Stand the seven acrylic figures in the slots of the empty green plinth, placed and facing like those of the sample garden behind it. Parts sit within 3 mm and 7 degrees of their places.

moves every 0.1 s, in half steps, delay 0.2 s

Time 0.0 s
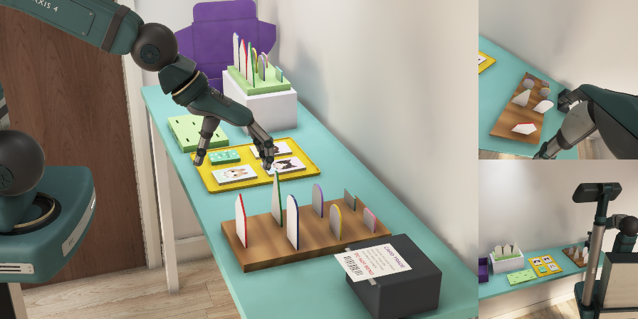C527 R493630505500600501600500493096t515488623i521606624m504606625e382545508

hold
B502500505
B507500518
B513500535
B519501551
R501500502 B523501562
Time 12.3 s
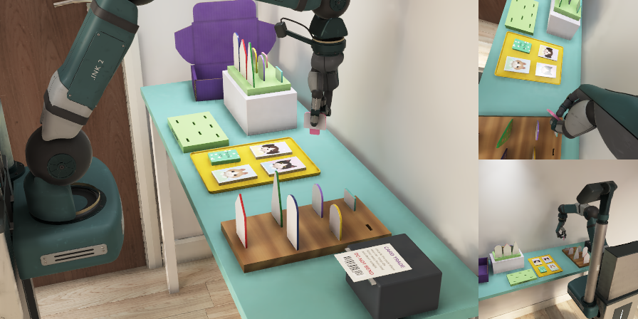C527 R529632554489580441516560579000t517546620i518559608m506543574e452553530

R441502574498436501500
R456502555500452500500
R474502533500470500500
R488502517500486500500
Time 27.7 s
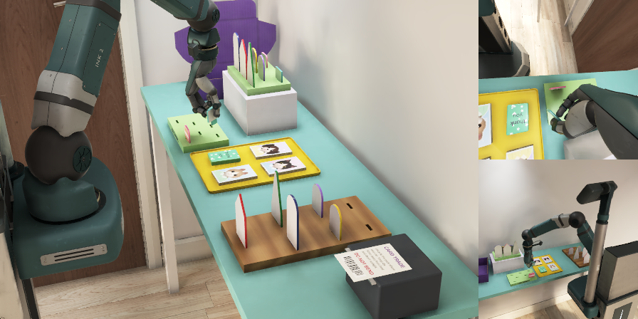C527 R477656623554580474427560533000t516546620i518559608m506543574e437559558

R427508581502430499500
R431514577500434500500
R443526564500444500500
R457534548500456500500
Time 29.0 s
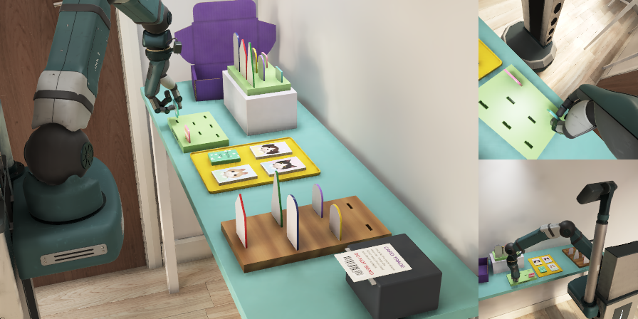C527 R454664651557580519424560475000t516546620i518559608m506543574e428568572

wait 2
R500500500
R500506500500502500500
R500510500
R500512500
R500512500
R500512500
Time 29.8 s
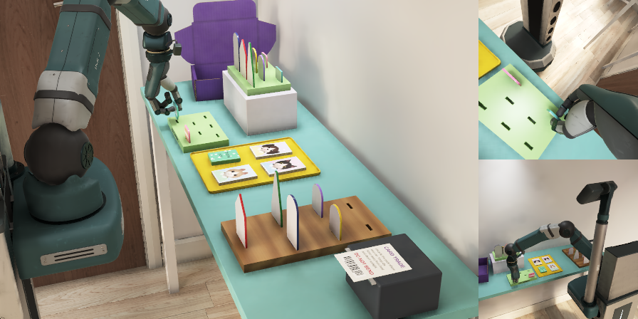C527 R454666651557580518424560475000t516546620i518559608m506543574e429568573

R500512500
R499512498
R499512498
R502512499
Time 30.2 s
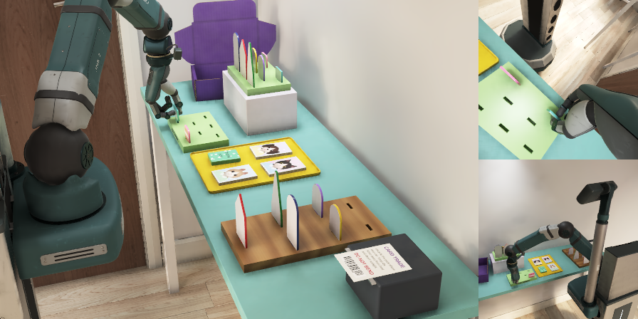C527 R454669651557580518424560475000t516546620i518559608m506543574e429569574

R503510501
R503508501
hold
R500504500
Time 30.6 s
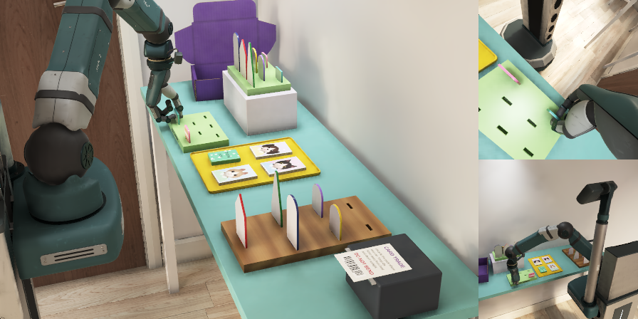C527 R455671651557580518424560476000t516546621i518558608m506543574e429570575

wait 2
Rt504494501i500499500
Rt502496500i500500501
Ri500501500
Rt500495501i500501500
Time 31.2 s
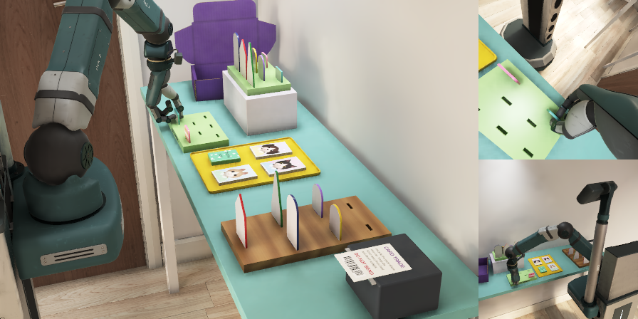C527 R455671651557580518424560475000t519542621i518558608m506543574e429570575

Rt499494502
Rt499493502
Rt500495501
hold
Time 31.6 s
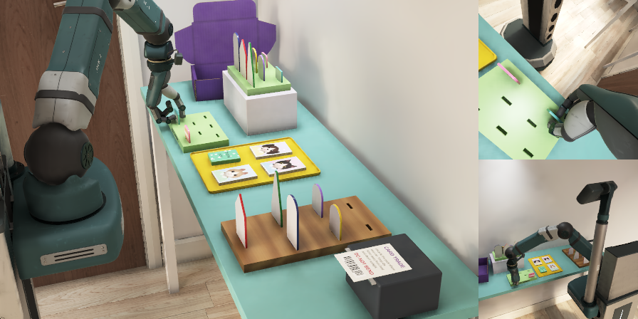C527 R455671651557580518424560476000t518537622i518559608m506543574e429570575

hold
R497494499t499487497i500498500
R495486498t498484489
R495464498t498484485
R498444496t498492487
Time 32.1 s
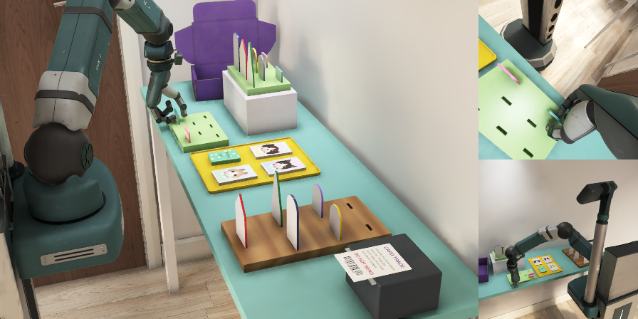C527 R454670651557580518424560475007t518529621i518558608m506543574e429570574

R502430495500504500500t500501493
R506426490500508500500t501507498
R517442476500520500500t501511499
R530460458500536500500t501512500
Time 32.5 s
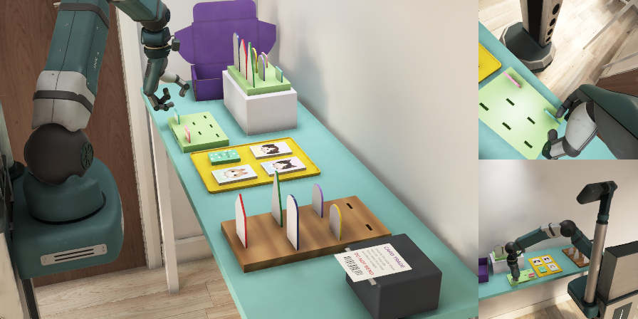C527 R454658650558580518424560477015t516520607i518557608m506543574e428565569

R547480437500552500500t500512500
R559494421500564500500t500502498i501496498m500500499
R565500412498572501500t500500499i500500499m500501500
R566500409498576501500t500501500i500501500
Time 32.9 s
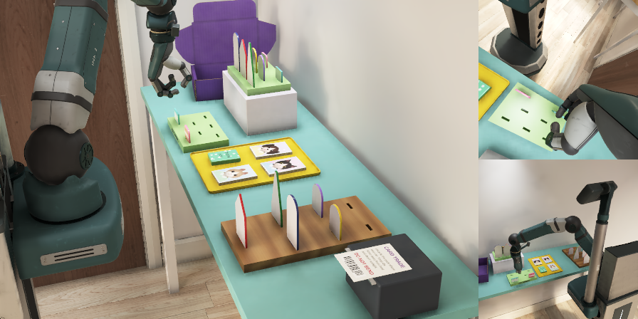C527 R462651638560580500420560501001t517534607i518557608m506543574e431559561

R568500408500576500500m500500501
R570498407500576500500t500504500
R570498407500574500500t501503498i501496498m500500499
R570500407500574500500t501508496i501491496m500500497
